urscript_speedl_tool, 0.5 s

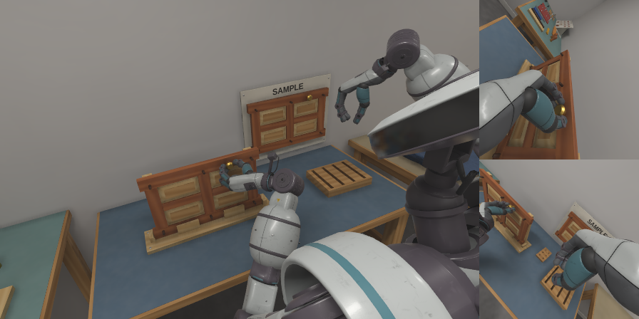R 351 374 883, 1 100 0, -64 1 77, 20, tips 21 38 154, 34 78 155, 9 78 155. L -79 533 876, -37 0 93, 87 -34 35, 27, tips 22 -34 153, 34 -81 155, 9 -82 155. Base. Camera 1610, -4 50 87, 100 9 0

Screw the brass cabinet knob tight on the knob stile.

speedl(in_tool([0.000, 0.000, 0.000, 0.00, 0.00, 0.00]), a=5) # right
rq_move(212) # right
set_thumb([0.000, 0.000, 0.000]) # right
set_index([0.000, 0.000, 0.000]) # right
set_middle([0.000, 0.000, 0.000]) # right
speedl(in_tool([0.000, 0.000, 0.000, 0.00, 0.00, 0.00]), a=5) # left
rq_move(237) # left
set_thumb([0.002, -0.020, -0.005]) # left
set_index([-0.001, 0.011, -0.003]) # left
set_middle([-0.002, 0.011, -0.005]) # left
set_base([0.000, 0.000, 0.000])
